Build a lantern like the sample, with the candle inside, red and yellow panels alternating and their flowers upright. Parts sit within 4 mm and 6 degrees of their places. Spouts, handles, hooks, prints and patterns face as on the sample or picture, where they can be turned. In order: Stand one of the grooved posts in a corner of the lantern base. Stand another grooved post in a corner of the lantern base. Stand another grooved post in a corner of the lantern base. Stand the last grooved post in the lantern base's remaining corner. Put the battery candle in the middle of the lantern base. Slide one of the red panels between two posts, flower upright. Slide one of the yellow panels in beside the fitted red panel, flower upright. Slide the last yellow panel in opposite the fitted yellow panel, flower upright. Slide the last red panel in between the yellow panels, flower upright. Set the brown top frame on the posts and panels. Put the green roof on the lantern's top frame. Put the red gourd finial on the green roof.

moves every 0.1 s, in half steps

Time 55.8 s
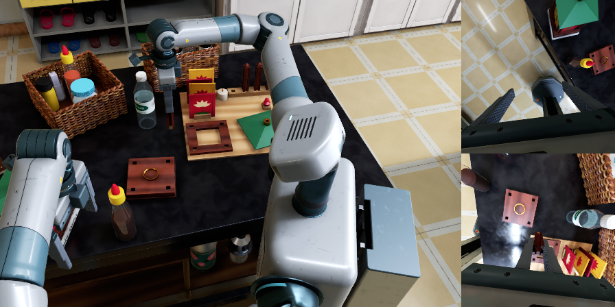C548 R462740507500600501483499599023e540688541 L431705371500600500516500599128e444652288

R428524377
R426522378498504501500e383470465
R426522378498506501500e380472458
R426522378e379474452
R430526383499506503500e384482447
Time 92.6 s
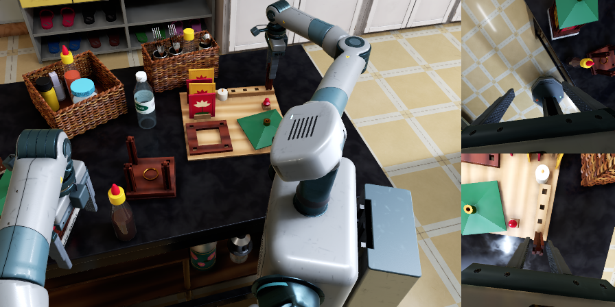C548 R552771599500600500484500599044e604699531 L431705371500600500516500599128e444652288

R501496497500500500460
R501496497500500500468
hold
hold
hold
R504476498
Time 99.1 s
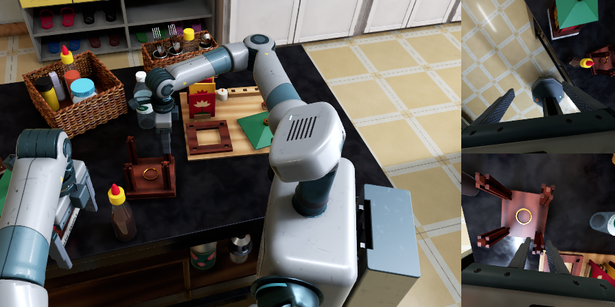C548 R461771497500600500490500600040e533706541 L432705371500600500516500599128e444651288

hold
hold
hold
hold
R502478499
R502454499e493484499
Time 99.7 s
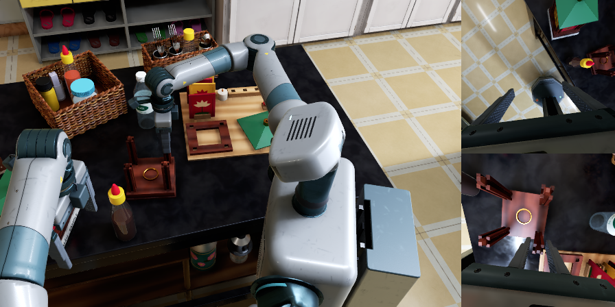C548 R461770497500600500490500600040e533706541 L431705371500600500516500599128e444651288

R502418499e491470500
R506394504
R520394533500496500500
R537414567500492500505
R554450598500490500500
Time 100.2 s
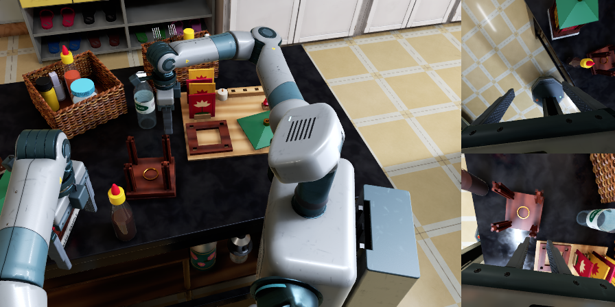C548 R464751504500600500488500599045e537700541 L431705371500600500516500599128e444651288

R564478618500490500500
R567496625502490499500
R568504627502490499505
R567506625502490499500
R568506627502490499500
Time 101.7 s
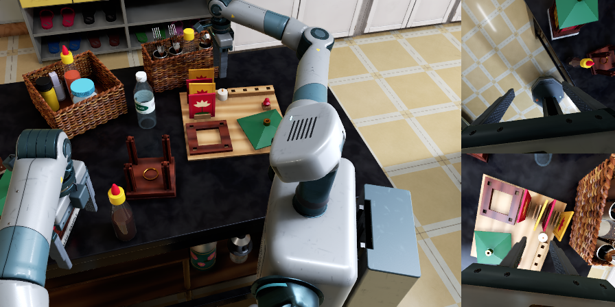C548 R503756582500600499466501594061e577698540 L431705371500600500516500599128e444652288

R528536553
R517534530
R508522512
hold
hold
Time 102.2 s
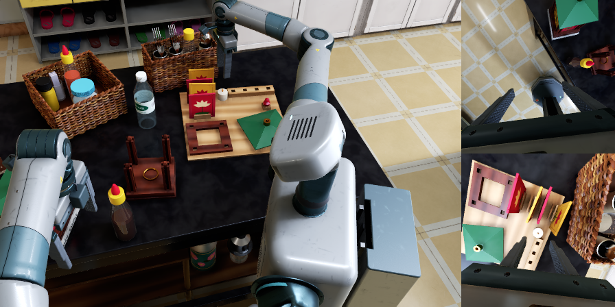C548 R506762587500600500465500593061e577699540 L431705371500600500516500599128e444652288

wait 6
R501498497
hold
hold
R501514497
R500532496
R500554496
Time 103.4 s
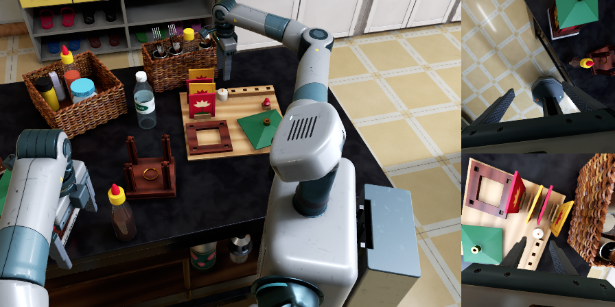C548 R506765587500600500465500594061e577699540 L431705371500600500516500599128e444651288

R501568497
R501576497
R502578499
R503580496
R504578498
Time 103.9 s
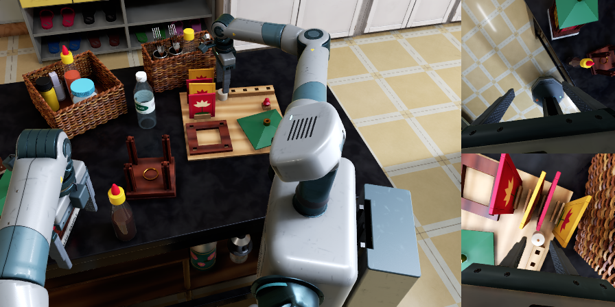C548 R505782587500600500464500593061e576700541 L431705371500600500516500599128e444651288

R504566498
R504550498
R501530497
hold
hold
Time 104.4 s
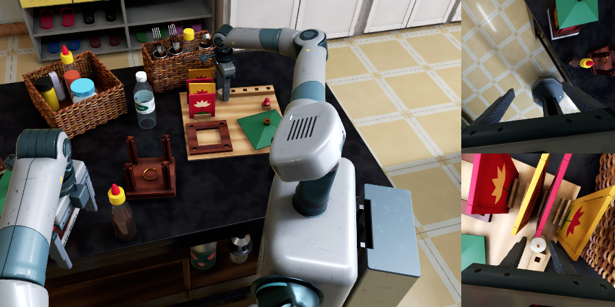C548 R506791587500600500465500594061e574700541 L431705371500600500516500599128e444652288

R501498497500500500460
R501496497500500500460
R501496497500500500460
R501496497500500500490
R501496497500500500490
R501496497500500500490
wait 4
R504478498
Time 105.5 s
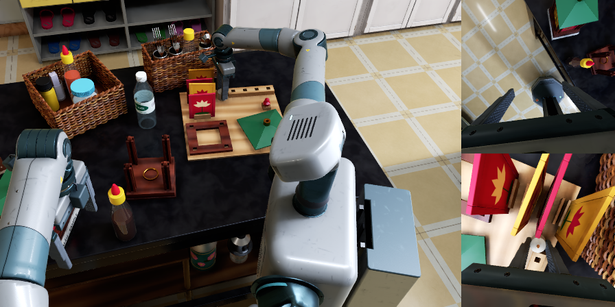C548 R505791587500600500465500594039e574701541 L431705371500600500516500599128e444651288

R504454498
R502418499
R503392496
R503372496
R500366491
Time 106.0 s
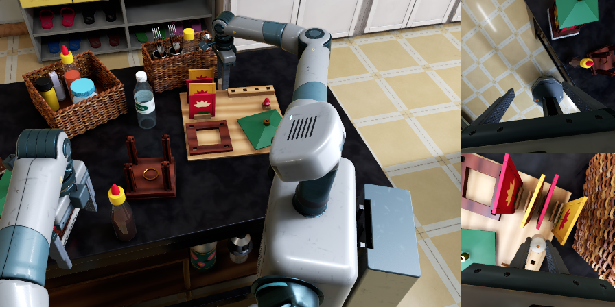C548 R506775587500600500465500594039e577699540 L431705371500600500516500599128e444651288

R485378465e497500504
R466398434e490504503
R450428406
R442452388
R437470377
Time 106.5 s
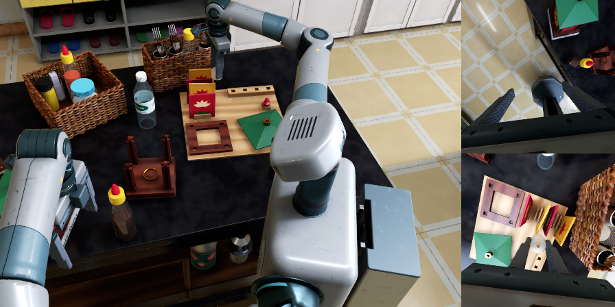C548 R498756575500600501465499594039e576699541 L431705371500600500516500599128e444652288

R435478374
R435480374
R435482374
R435482374
R434482372
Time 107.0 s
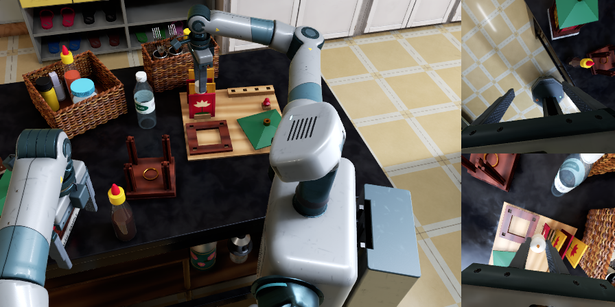C548 R486752552500600501465499594039e568699542 L431705371500600500516500599128e444651288

R434480372
R435480374
R435480374e407498500 Le497502504
R435482374e399496498
R435480374e392492492
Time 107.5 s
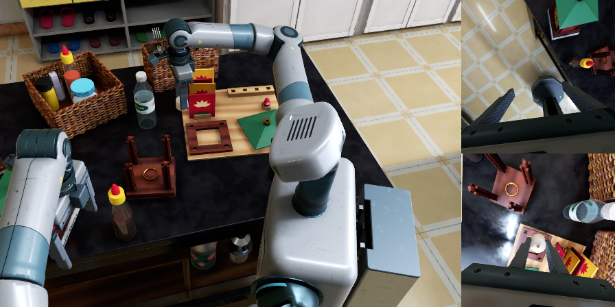C548 R470748523500600501465500594039e551699543 L431705371500600500516500599128e444651288

R435480374
R435480374
R435482374
R437486377
R438492381
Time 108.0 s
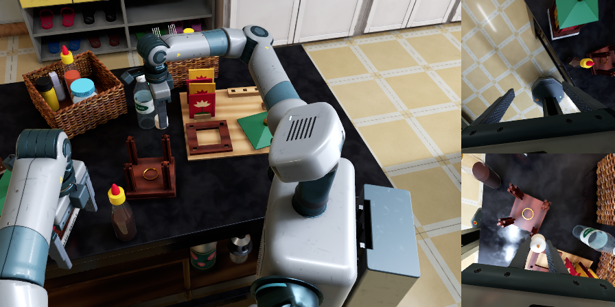C548 R458745500501600500465500594039e527698539 L431705371500600500516500599128e444651288

R448504396
R458516414e419504470
R472526442e448504479
R485528465
R495520485
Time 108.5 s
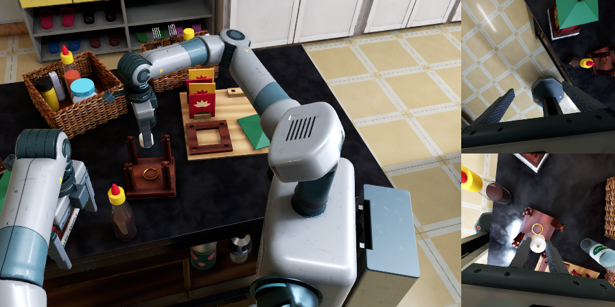C548 R448749482501600500465500594039e512699534 L431705371500600500516500599128e444651288

hold
hold
hold
hold
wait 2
R503516496
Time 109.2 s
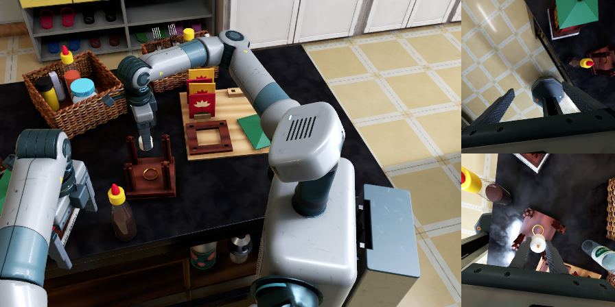C548 R447750481500600500465500594039e512699534 L431705371500600500516500599128e444651288

R503538496
R503568496
R502590499
R502604499
R502608499
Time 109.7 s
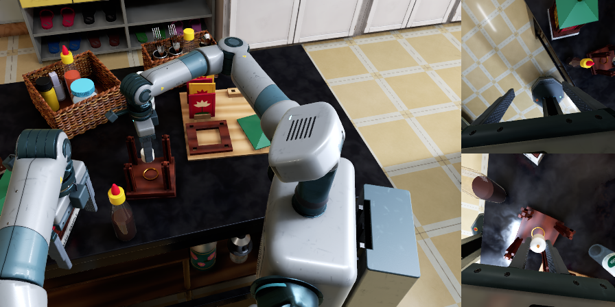C548 R447766481501600500465500594039e513705534 L431705371500600500516500599128e444651288

R504602498
R504590498
R503568496
R501548497
R501534497500498500500
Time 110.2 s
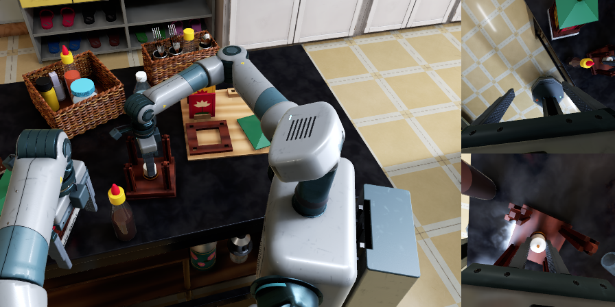C548 R447783481500600500465500594039e514713534 L431705371500600500516500599128e444651288

R501526497
hold
hold
hold
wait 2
R503500496500500500515
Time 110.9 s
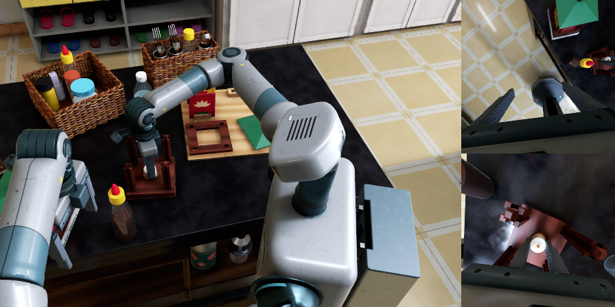C548 R447785481501600500464500593039e514714534 L431705371500600500516500599128e444651288

hold
hold
hold
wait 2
R502478499e496488500
R502456499e496478502
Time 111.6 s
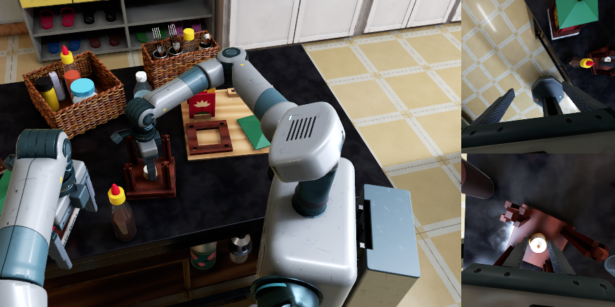C548 R448785481501600500464500593054e514714534 L431705371500600500516500599128e444651288

R502422499e494468501
R503396501e494460501
R508378512e499452503
R517374525500502500494e512450507
R531386550500506500500e539458517
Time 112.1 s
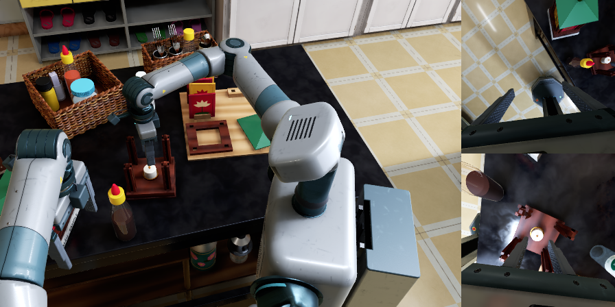C548 R448768482500600500464500593054e515705535 L431705371500600500516500599128e444651288

R542404573500508500495e560464524
R553430597500512500500e582476527
R559452609502512499495e594482526
R563472616502512499500
R564484620502510499500
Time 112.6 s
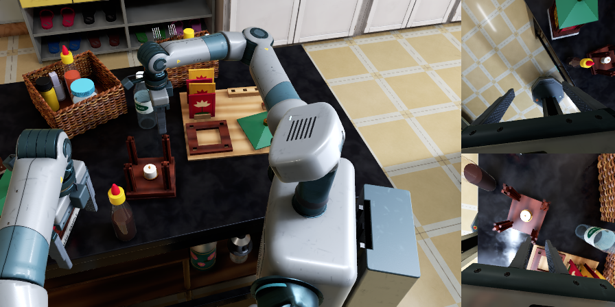C548 R458751502500600500471500596038e532700540 L432705371500600500516500599128e444651288

R566492619500508500500
R566496619500508500494
R566500619502508499500
R564504620502508499500
R564506620502508499500
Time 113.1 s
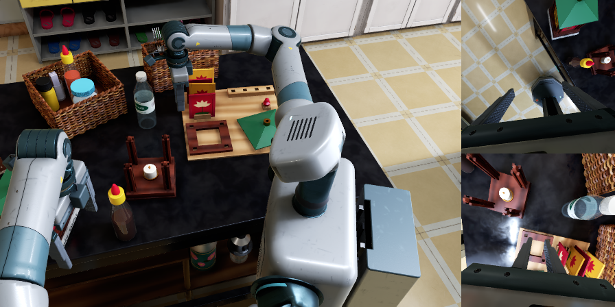C548 R471751528500600500477500597032e553700543 L431705371500600500516500599128e444652288

R564510620500508500491
R563514616
R559520609503508501500
R551528593
R542536573503506501500
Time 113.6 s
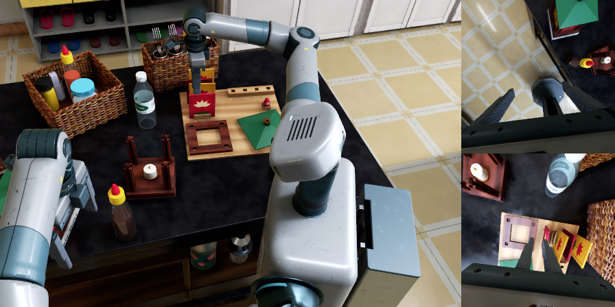C548 R483755552500600499482501598023e567699542 L431705371500600500516500599128e444652288

R529536546
R517532525
R507520510502502499500
hold
hold
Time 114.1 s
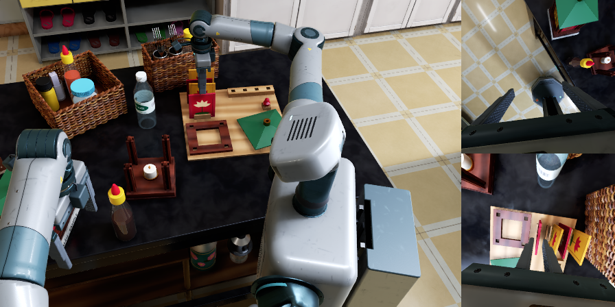C548 R487761558500600500484500599023e570699542 L431705371500600500516500599128e444652288

hold
R503498496
hold
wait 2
R501510497
R501524497
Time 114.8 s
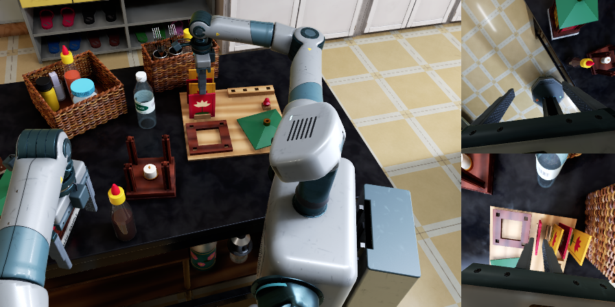C548 R487761558500600500484500599023e570699542 L431705371500600500516500599128e444652288

R501544497
R501554497
R504552498
R503540496
R503522496
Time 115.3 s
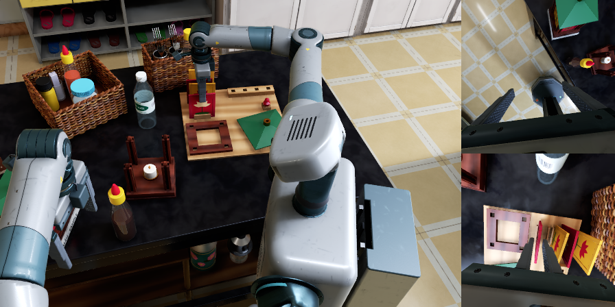C548 R487772558501600500484500599023e570700542 L431705371500600500516500599128e444652288

R503510496
hold
R501498497501498502477
hold
hold
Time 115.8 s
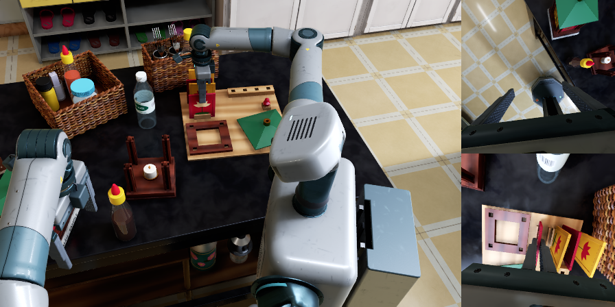C548 R487773558500600500483500599005e571700542 L431705371500600500516500599128e444652288

hold
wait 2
R502476499
R501454497
R495422485
R489400468500502500500
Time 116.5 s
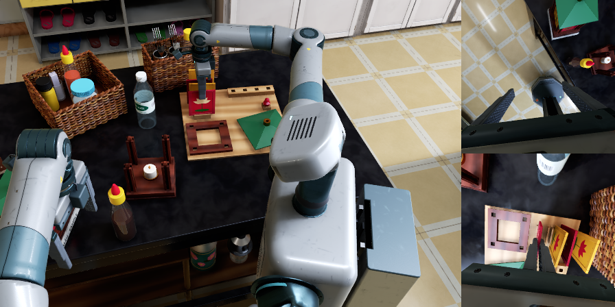C548 R487769558500600500483500599005e571699542 L431705371500600500516500599128e444652288

R478396440
R468402415
R461416397499502498500
R456424386
R453432380e426496502
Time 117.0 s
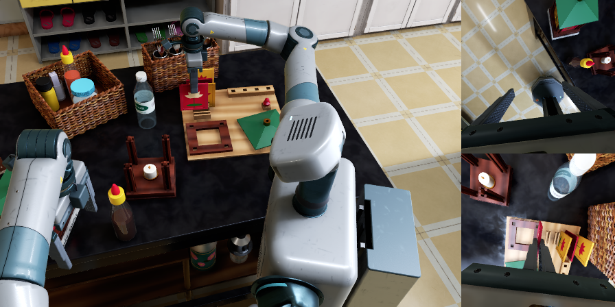C548 R481750544500600501484499599005e563699543 L431705371500600500516500599128e444652288

R453434379499502498500e417490502 Le498498501
R452438377
R452442377500502500500
R450446373498502501500
R450450373498502501500e391482486
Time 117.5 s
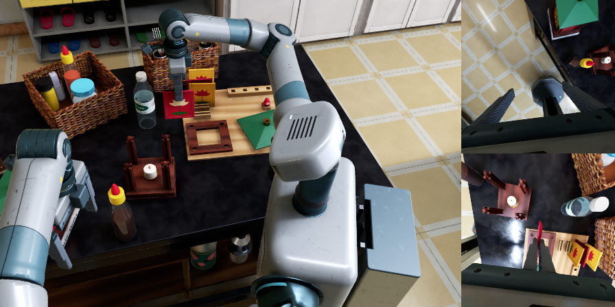C548 R470737519500600501486499599005e545697542 L431705371500600500516500599128e444651288

R451454370e386476480
R450458369500502500500e386468475
R450462369e387456468
R447468368500504500500e393440463
R450476369e395446457
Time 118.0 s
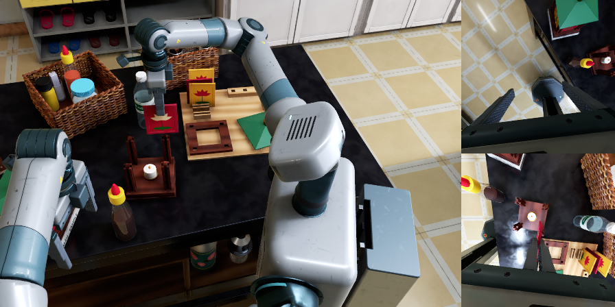C548 R458728490500600501487499599005e522689537 L431705371500600500516500599128e444651288

R453484374e399446451
R458500389498502501500e417456456
R466514410e433468461
R478526440e455492475
R490528465
